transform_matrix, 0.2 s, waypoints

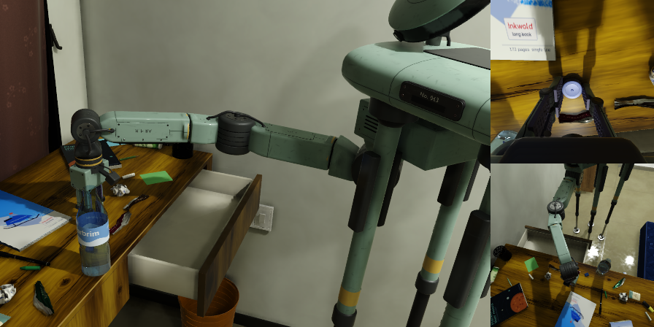R 594 593 779, 0 -1 -100, 58 -81 0, 33. Camera -460 786 1432, 77 -47 -43, -49 -87 7
matrix: 0.812 0.584 0.000 0.594 0.584 -0.812 -0.005 0.593 -0.003 0.004 -1.000 0.779; gripper: 0.033

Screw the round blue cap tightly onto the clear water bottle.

matrix: 0.729 0.685 0.005 0.552 0.684 -0.729 0.021 0.603 0.018 -0.012 -1.000 0.895; gripper: 0.000
